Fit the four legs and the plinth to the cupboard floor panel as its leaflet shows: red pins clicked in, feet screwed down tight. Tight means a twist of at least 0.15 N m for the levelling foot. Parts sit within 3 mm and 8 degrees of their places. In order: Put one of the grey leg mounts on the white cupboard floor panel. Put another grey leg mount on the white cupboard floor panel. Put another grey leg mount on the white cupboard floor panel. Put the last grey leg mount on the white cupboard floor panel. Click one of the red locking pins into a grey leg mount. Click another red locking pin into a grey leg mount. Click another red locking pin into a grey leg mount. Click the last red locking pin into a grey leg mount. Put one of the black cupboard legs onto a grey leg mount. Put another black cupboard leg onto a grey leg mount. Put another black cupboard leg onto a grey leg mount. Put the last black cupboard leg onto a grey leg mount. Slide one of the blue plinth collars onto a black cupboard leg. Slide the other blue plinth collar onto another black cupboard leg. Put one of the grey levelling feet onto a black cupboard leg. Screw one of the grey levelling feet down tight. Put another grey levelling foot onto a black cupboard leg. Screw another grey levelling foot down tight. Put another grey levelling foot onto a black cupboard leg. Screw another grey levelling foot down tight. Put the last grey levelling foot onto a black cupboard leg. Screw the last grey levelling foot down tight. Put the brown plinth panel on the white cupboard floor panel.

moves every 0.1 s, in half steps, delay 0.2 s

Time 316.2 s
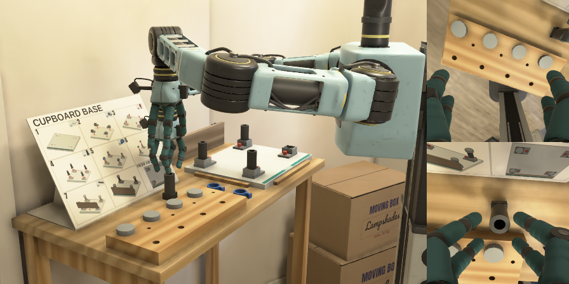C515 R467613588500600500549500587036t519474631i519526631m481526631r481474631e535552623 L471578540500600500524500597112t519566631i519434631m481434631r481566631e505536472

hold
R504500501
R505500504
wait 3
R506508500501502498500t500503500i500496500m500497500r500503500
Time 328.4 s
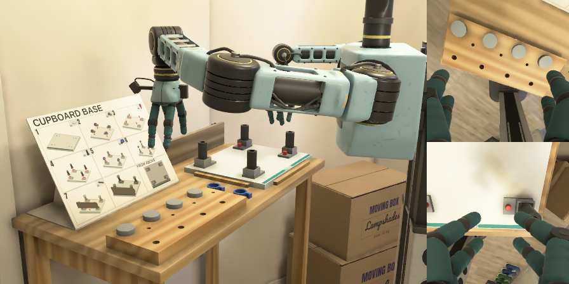C515 R554598668500600499552500585038t519472631i519527631m481528631r481473631e632543662 L471578540500600500524500597112t519566631i519434631m481434631r481566631e505536473

R397512378499502502500
R397514378
R395516378499502502500
R395520378e345508491
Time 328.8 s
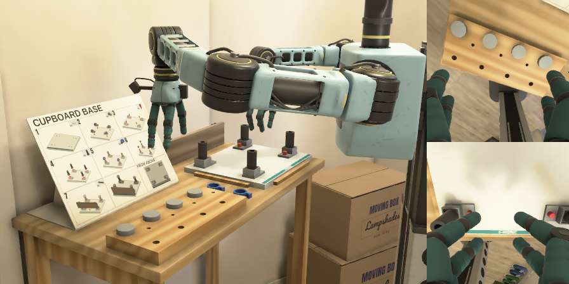C515 R535599648501600500553500585038t519472631i519527631m481528631r481473631e612544669 L471578540500600500524500597112t519566631i519434631m481434631r481566631e505536473

R396526380499502502500e349508476
R397534383e356512461
R404546388
R413562398
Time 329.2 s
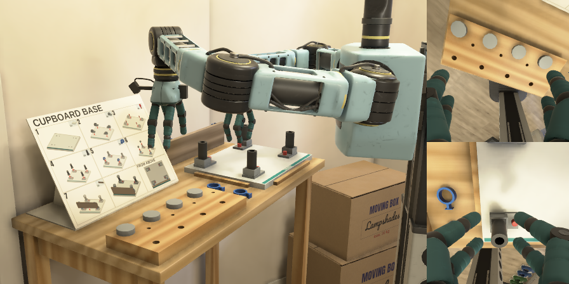C515 R517603627501600500554499584038t519472631i519527631m481528631r481473631e585546668 L471578540500600500524500597112t519566631i519434631m481434631r481566631e505536473

R428576414499502504500
R449584437
R468582460
R486572482
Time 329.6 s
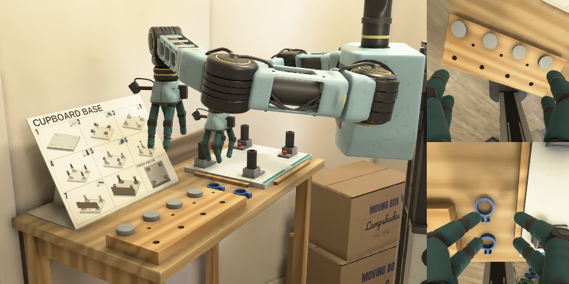C515 R501614610501600500555499584038t519472631i519527631m481528631r481473631e563551658 L471578540500600500524500597112t519566631i519434631m481434631r481566631e505536472

R494554493
R501532498501500503500
hold
hold
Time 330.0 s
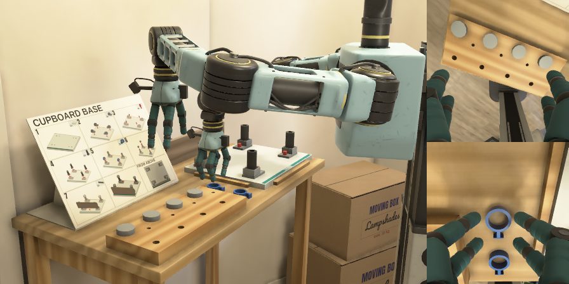C515 R498626607501600499555500583038t519472631i519527631m481528631r481473631e557556653 L471578540500600500524500597112t519566631i519434631m481434631r481566631e505536472

hold
R502500501
hold
R502500501
R504500501
hold
R502500501
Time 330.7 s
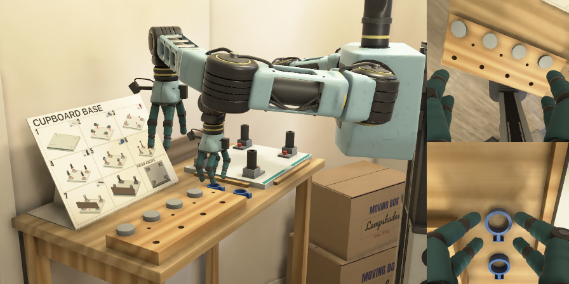C515 R498627607500600500555500583038t519472631i519527631m481528631r481473631e557557653 L471578540500600500524500597112t519566631i519434631m481434631r481566631e505536472

hold
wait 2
R503506497
R506516496
R506526496
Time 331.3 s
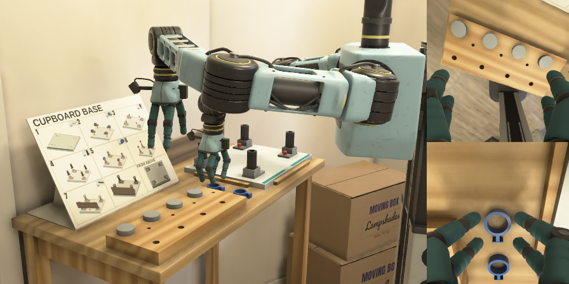C515 R498627607500600500555500583038t519472631i519527631m481528631r481473631e558557653 L471578540500600500524500597112t519566631i519434631m481434631r481566631e505536472

R505532498
R503530499
R503522499
R503512499
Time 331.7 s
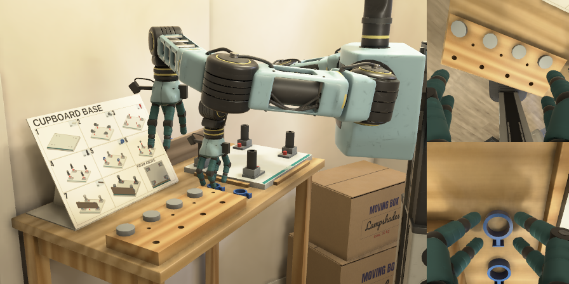C515 R499631606500600500555500583038t519472631i519527631m481528631r481473631e557559653 L471578540500600500524500597112t519566631i519434631m481434631r481566631e505536472

R503504499
hold
hold
hold
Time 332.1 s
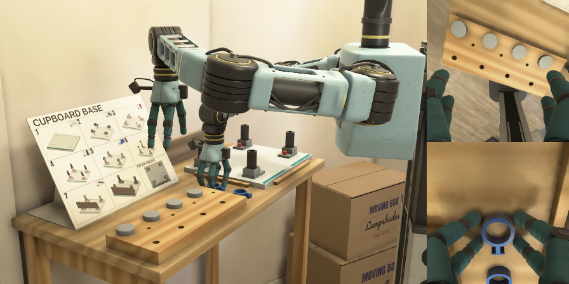C515 R499634606500600500555500583038t519472631i519527631m481528631r481473631e557560652 L471578540500600500524500597112t519566631i519434631m481434631r481566631e505536472

hold
R501498498
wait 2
R503498499t500505500i500495500m500495500r500505500
hold
Ri500495500m500495500r500506500
Rt500504500i500495500m500495500r500506500
Rt500504500i500495500m500495500r500505500
Rt500504500i500495500m500495500r500505500
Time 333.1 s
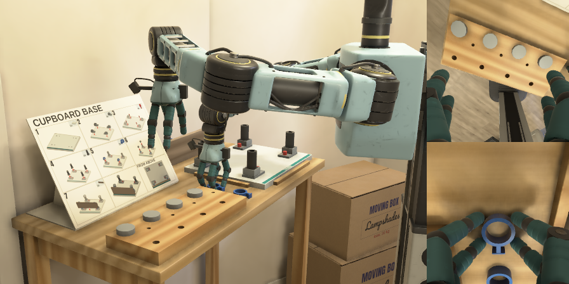C515 R499634606500600500555500583030t519477631i519523631m481523631r481477631e557560652 L471578540500600500524500597112t519566631i519434631m481434631r481566631e505536472

Rt500504500i500498500m500495500r500503500
Rt500502500i500500499m500499500r500501500
Rt500505499i500490497m500491497r500510497
Rt500511496i500480492m500482492r500519492
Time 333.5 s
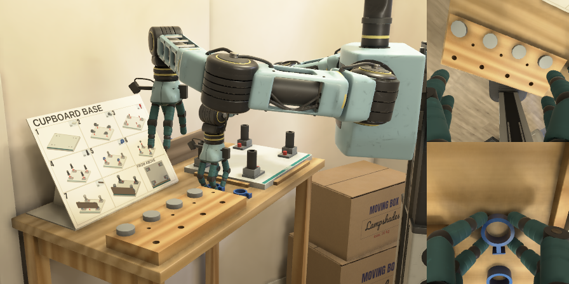C515 R499634606500600500555500583023t519481631i519519632m481519631r481481632e557560652 L471578540500600500524500597112t519566631i519434631m481434631r481566631e505536472

Rt500515494i500474489m500475489r500526488
Rm500478490r500524489
R503484499
R504460500501500503500i500478490
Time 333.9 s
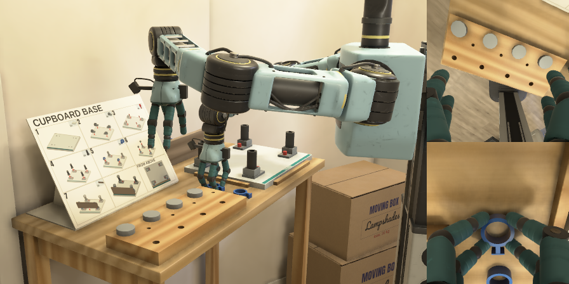C515 R499634606500600500555500583017t519483630i519517630m481516630r481484631e557560652 L471578540500600500524500597112t519566631i519434631m481434631r481566631e505536472

R511428504504500506500
R524402511506500511500
R547386523509500514500
R575382538511500515500
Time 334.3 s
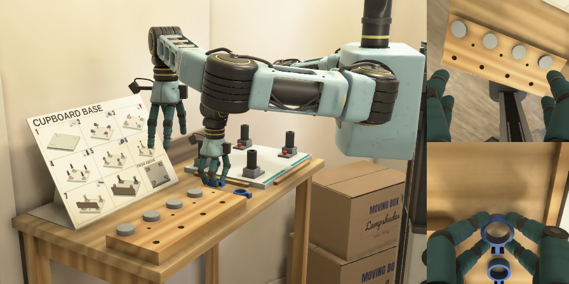C515 R499629606498600501555500583017t520484630i519517630m481515630r481484631e558558654 L471578540500600500524500597112t519566631i519434631m481434631r481566631e505536472

R599394549513500516500
R613412557511500515500
R613442557512500513500
R604472553511502511500
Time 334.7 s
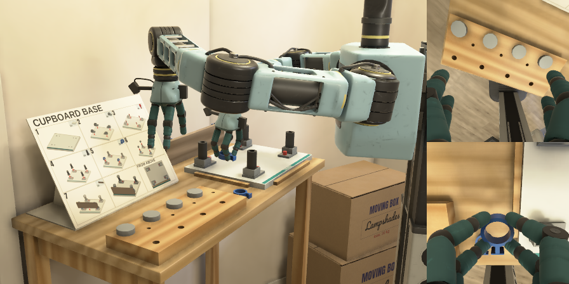C515 R510609612488599507555501584016t520484630i519516630m481515630r481484631e571550663 L471578540500600500524500597112t519566631i519434631m481434631r481566631e505536472

R579504539508502507500
R547530523505500504500
R521538508504500501500
R506526500
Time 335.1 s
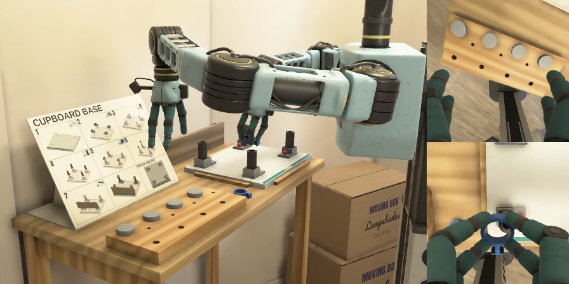C515 R528602622479597513555501583015t520485630i519517630m481515630r481484631e593547669 L471578540500600500524500597112t519566631i519434631m481434631r481566631e505536472

R503510499
hold
hold
hold
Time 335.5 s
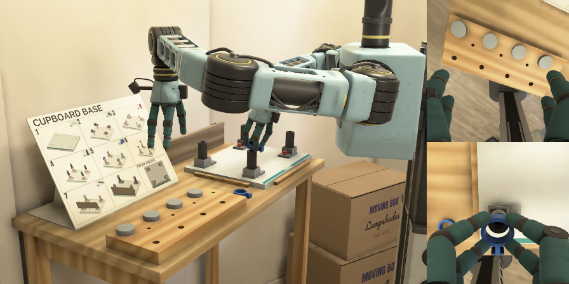C515 R530607623478597514555500583016t520484630i519517630m481515630r481484631e595548669 L471578540500600500524500597112t519566631i519434631m481434631r481566631e505536473

R503500499
R503506499501500503500
R503510499
R504512500
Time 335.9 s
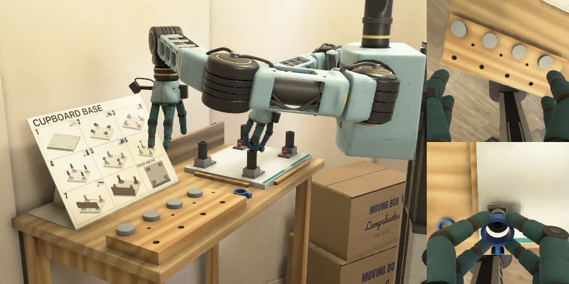C515 R530607623478597514555500583016t520484630i519517630m481515630r481484631e596548669 L471578540500600500524500597112t519566631i519434631m481434631r481566631e505536472

R502510501
R497506501
R494502504498500499500
R492500503494500493500t498512495i501478490m501480491r501523489
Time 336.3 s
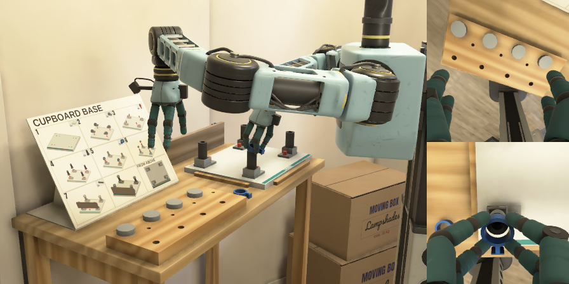C515 R530609623477596515555500583016t520484630i519517630m481515630r481484631e596548669 L471578540500600500524500597112t519566631i519434631m481434631r481566631e505536472

R495500502489500485500i501478490m501480491r501523489
R495502502485498477500i501478490m501480491r501523489
R497504503482500474500i501478490m501480491r501523489
R497508501484500475500i501478490m501480491r501523489e475494499
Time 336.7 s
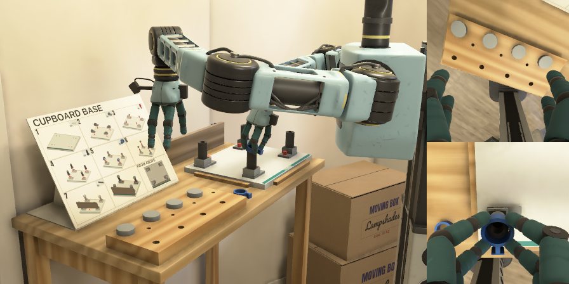C515 R529609624481598512555501583016t520484630i519517630m481516630r481484631e595548669 L471578540500600500524500597112t519566631i519434631m481434631r481566631e505536472

R500508500486500480500i501478490m501480491r501523489
R501506498i501478490m501480491r501523489
Ri501478490m501480491r501523489
Ri501478490m501480491r501523489
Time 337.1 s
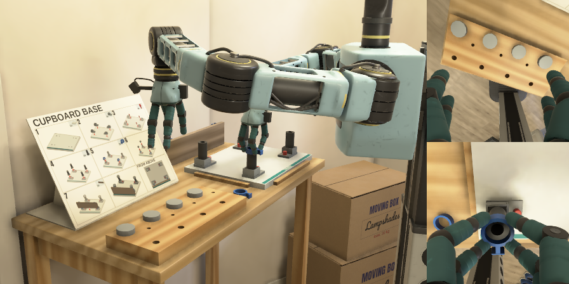C515 R529611624496600502555500583016t520484630i519517630m481516630r481484631e592548669 L471578540500600500524500597112t519566631i519434631m481434631r481566631e505536472

Ri501478490m501480491r501523489
Ri502478490m502480491r501523489
R503502499i502478490m502480491r502523489
R503518499i502478490m502480491r502523489
R503536499i502478490m502480491r502523489
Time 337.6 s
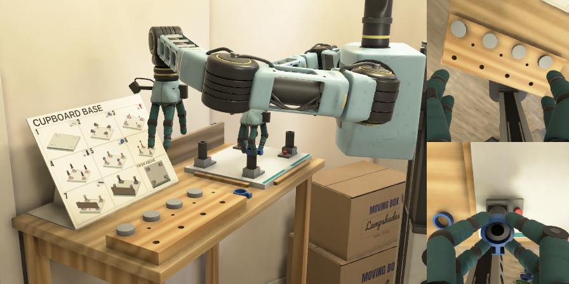C515 R529611624498600500555501583016t520484630i519517630m481516630r481484631e591548669 L471578540500600500524500597112t519566631i519434631m481434631r481566631e505536472

R501548498i502478490m502480491r502523489
R503550499i502478490m502480491r502523489
R501538498500500500500i502478490m502480491r502523489
R503526499i502478490m502480491r502523489
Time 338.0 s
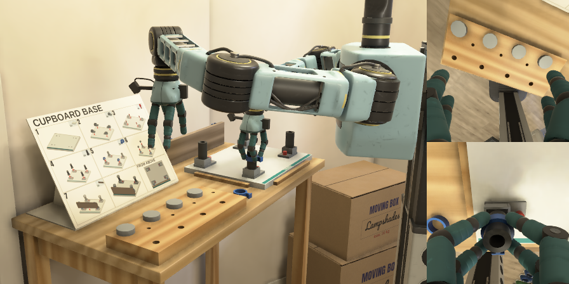C515 R529618624498600500555501583016t520484630i519517630m481516630r481484631e591549669 L471578540500600500524500597112t519566631i519434631m481434631r481566631e505536472

R503516497i502478490m502480491r502523489
R503510499i502478490m502480491r502523489
Ri502478490m502480491r502523489
R501500498i502478490m502480491r502523489
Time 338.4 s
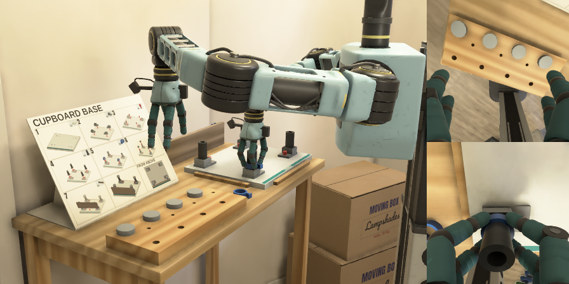C515 R529623624499600500555500583016t520484630i519517630m481516630r481484631e590551669 L471578540500600500524500597112t519566631i519434631m481434631r481566631e505536472

Ri502478490m502480491r502523489
Ri502478490m502480491r502523489
Ri502478490m502480491r502523489
Rt499509497i501484494m501485494r501517493
Rt500503499i500495498m500496498r500505498
R501498498t500499500i500501500m500501500r500499500
Rt500497500i500503500m500503500r500497500
R501496498t500494500i500505500m500506500r500494500
Rt499489500i500510500m500511500r500489500
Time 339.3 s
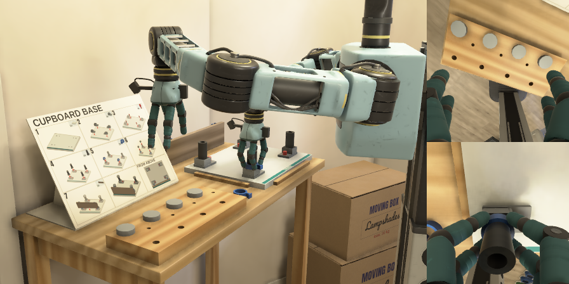C515 R529623624499600500555500583019t520483630i519518631m481517630r481483631e590551669 L471578540500600500524500597112t519566631i519434631m481434631r481566631e505536472

R503488499t499489501i500511500m500511500r500489500
R503468499t499494501i500506500m500507500r500494500
R503442499i500502500m500502500
R501412496t500501500
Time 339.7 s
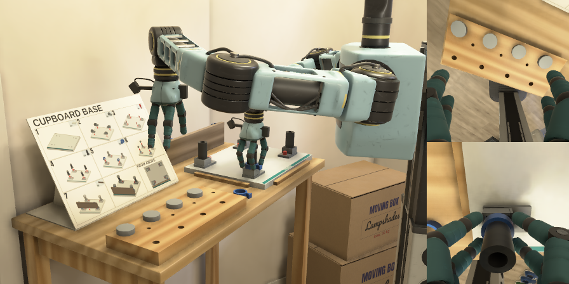C515 R529622624499600500555501583037t519473630i519526631m481526631r481474631e590551669 L471578540500600500524500597112t519566631i519434631m481434631r481566631e505536472

R496394488i500499500
R486396454501500498500t500501500
R472420416
R459472385e379492468
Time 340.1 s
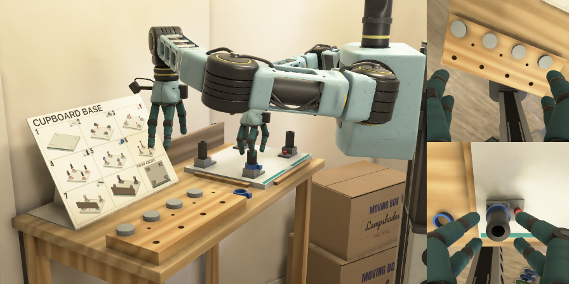C515 R529609624498600500555501583041t519471631i519529631m481528631r481471631e591547669 L471578540500600500524500597112t519566631i519434631m481434631r481566631e505536472

R454524375499500497500
R461572386
R473598410
R486606441
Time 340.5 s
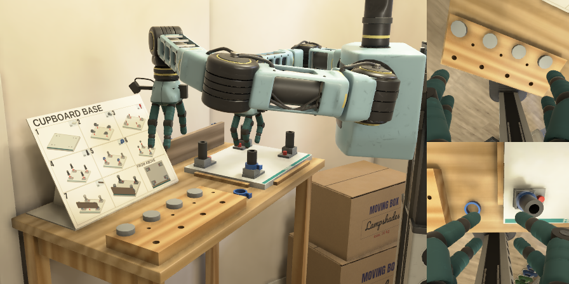C515 R522602607499600501555500583040t519472631i519528631m481528631r481471631e573546664 L471578540500600500524500597112t519566631i519434631m481434631r481566631e505536473

R493600467
R499584485
R500564494
R503538499500500500500
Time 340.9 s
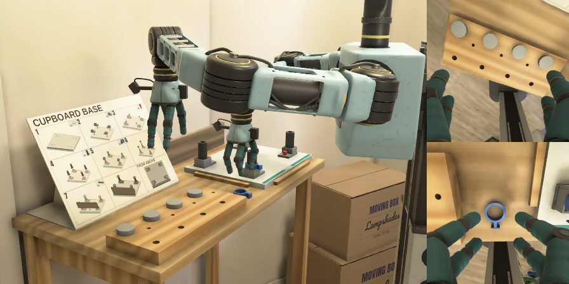C515 R518619595500600500555499583040t519472631i519528631m481528631r481471631e561554657 L471578540500600500524500597112t519566631i519434631m481434631r481566631e505536472

hold
hold
hold
R503502499t500501500i500499500r500501500
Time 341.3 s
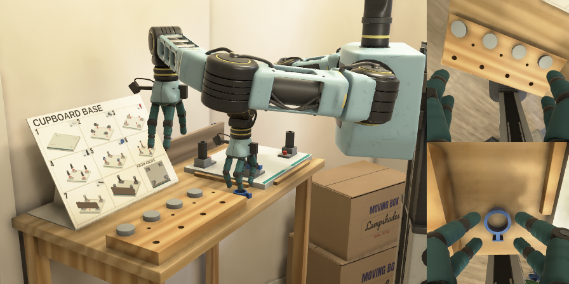C515 R518627594501600500555499583040t519472631i519528631m481528631r481471631e560557656 L471578540500600500524500597112t519566631i519434631m481434631r481566631e505536472

R501508498499500502500t500503499i500496499m500496499r500504499
R501516498t500506498i500491498m500491498r500509498
R503526499t499500500i500499500m500499500r500501500
R503532499t500498501i500502501m500502501
R503530499
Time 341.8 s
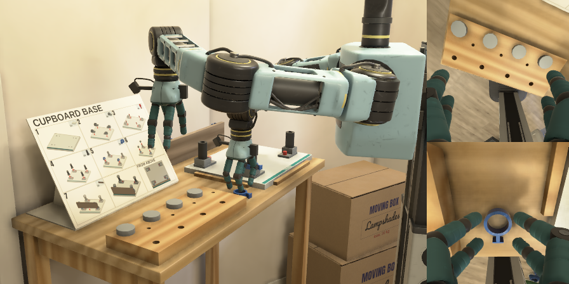C515 R518629594500600500555500583034t519475630i519525630m481525630r481475630e561558656 L471578540500600500524500597112t519566631i519434631m481434631r481566631e505536472

R503522499
hold
R503504499
hold
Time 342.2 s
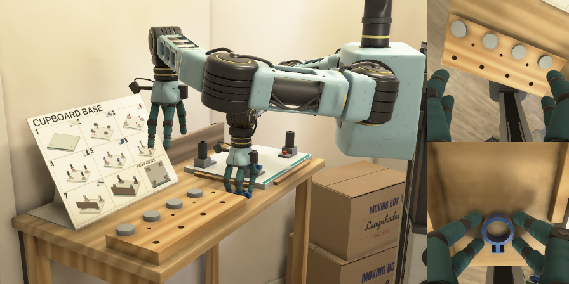C515 R518634594500600500555500583037t519473631i519526631m481527631r481474631e560560655 L471578540500600500524500597112t519566631i519434631m481434631r481566631e505536472

hold
Rt500505500i500495500m500495500r500504500
hold
Rt500505500i500495500r500504500
Rt500505500i500494500m500495500r500504500
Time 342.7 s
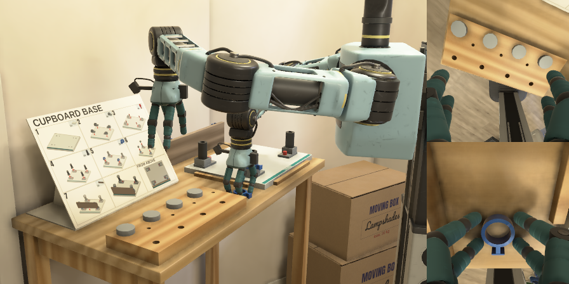C515 R518634594500600500555500584036t519474631i519526631m481526631r481474631e560560655 L471578540500600500524500597112t519566631i519434631m481434631r481566631e505536472

Rt500505500i500495500m500495500r500504500
Rt500505500i500495500r500504500
Rt500505500i500494500m500495500r500504500
Rt500500499i500499500m500501500r500504500
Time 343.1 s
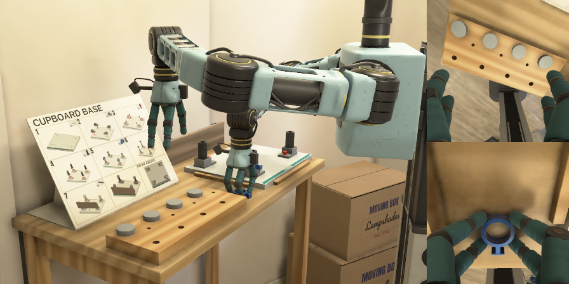C515 R518634594500600500555500583023t519480631i519520631m481520631r481479631e560560655 L471578540500600500524500597112t519566631i519434631m481434631r481566631e505536472

Rt500506498i500491497m500491497r500508498
Rt500512495i500482492m500482493r500516494
Rt500517493i500475488m500474488r500523489
hold
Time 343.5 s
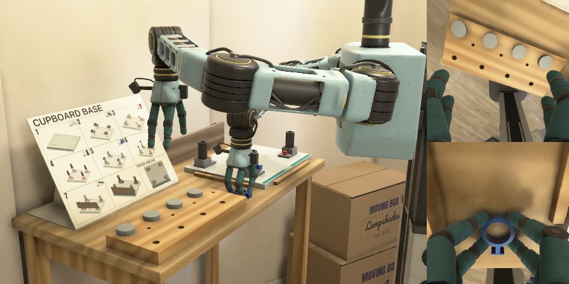C515 R518634594500600500555500583020t519482631i519519632m481520631r481481631e560560655 L471578540500600500524500597112t519566631i519434631m481434631r481566631e505536472

R503486499t499514494m500478490
R503460499i500478490
R505428504501500503500e504462512
R508402512502500505500
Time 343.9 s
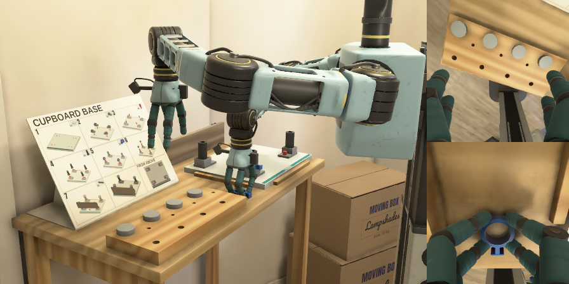C515 R518634594500600500555500583015t520485630i519516630m481516630r481483630e560560655 L471578540500600500524500597112t519566631i519434631m481434631r481566631e505536472

R520390536504500506500
R537388566506500507500
R553400596506500507500
R567418616506500507500
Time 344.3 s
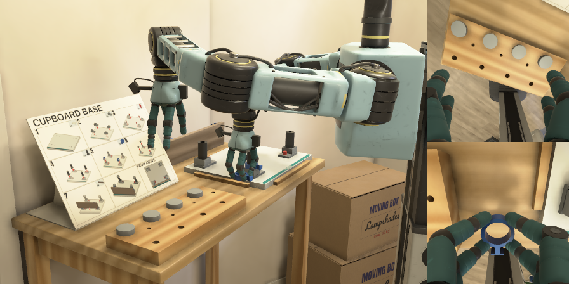C515 R519619596497600501555501583015t520485630i519516630m481516630r481483630e563553658 L471578540500600500524500597112t519566631i519434631m481434631r481566631e505536472

R573438627506500507500
R577454633507500505500
R580464636507500505500
R582472637509500505500
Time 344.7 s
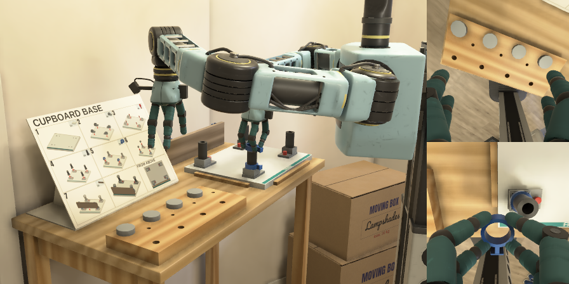C515 R529604615491600504555502583015t520485630i519516630m481516630r481484630e587546668 L471578540500600500524500597112t519566631i519434631m481434631r481566631e505536472

R584478638508500507500
R584480638508500507500e665502446
R586482637508502507500e644506434
R586484637506502507500e621510427
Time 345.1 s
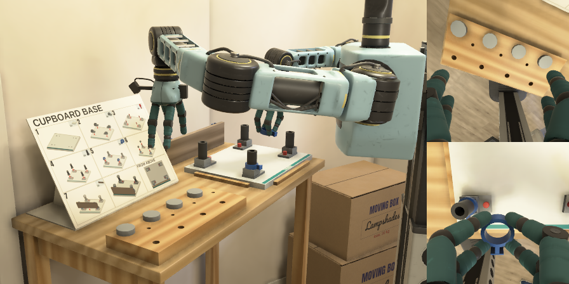C515 R543598639487599507555501584015t520485630i519516630m481516630r481484630e620544667 L471578540500600500524500597112t519566631i519434631m481434631r481566631e505536472

R586490632506500507500e601508428
R582500626506500507500e577508435
R573518610509500505500e554510448
R560540588507500505500
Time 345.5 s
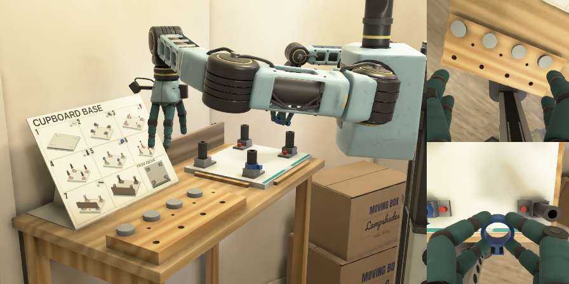C515 R557596663482598510555502583015t520485630i519516630m481516630r481484630e644545654 L471578540500600500524500597112t519566631i519434631m481434631r481566631e505536473

R542554557507500503500i501478490m501479491r501521491
R523556528i501478490m501479491r501521491
R511544511i501478490m501479491r501521491
R504526501502500501500t498512495i501478489m501479490r501521490
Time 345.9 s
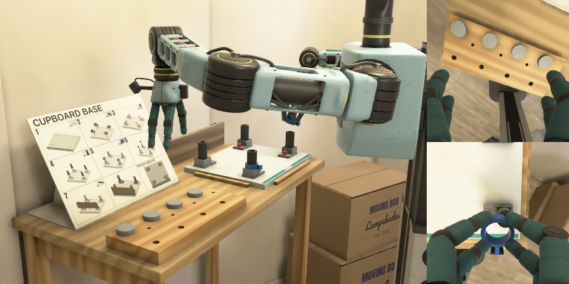C515 R568601680478597512555501584015t520485630i519516630m481516630r481484630e652547646 L471578540500600500524500597112t519566631i519434631m481434631r481566631e505536473

R503508499i502478489m502479490r502521490
Ri502478489m502479490r502521490
Ri502478490m502480491r502521490
Ri502478490m502480491r502521490
